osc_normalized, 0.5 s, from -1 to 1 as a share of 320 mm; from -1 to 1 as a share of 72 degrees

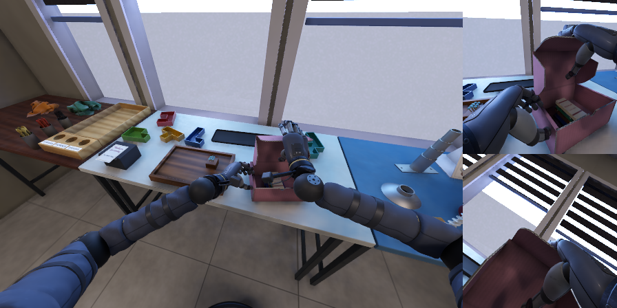R 623 -148 201, 84 5 -54, 54 4 84, 96, tips 16 -17 120, 21 109 122, 4 113 121, -13 110 118, -27 106 101. L 537 -41 85, 20 -66 -72, -95 5 -32, 44, tips 15 -18 124, 21 -77 125, 4 -77 125, -13 -77 121, -27 -79 109. Base. Head 4 41. Camera 132 6 557, 76 5 -65, 6 -100 0

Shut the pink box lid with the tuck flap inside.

[0.039, 0.001, -0.093, 0.008, -0.156, -0.001, -1.00, -0.005, -0.017, -0.011, 0.000, 0.010, -0.006, 0.000, 0.014, -0.011, 0.000, 0.020, -0.012, -0.003, 0.014, -0.014, 0.000, 0.000, 0.000, 0.000, 0.000, 0.000, 0.09, 0.000, 0.000, 0.000, 0.000, 0.004, -0.001, 0.000, 0.000, 0.000, 0.000, 0.000, 0.000, 0.000, 0.000, 0.000, 0.000, 0.000, 0.000, 0.000, 0.000]
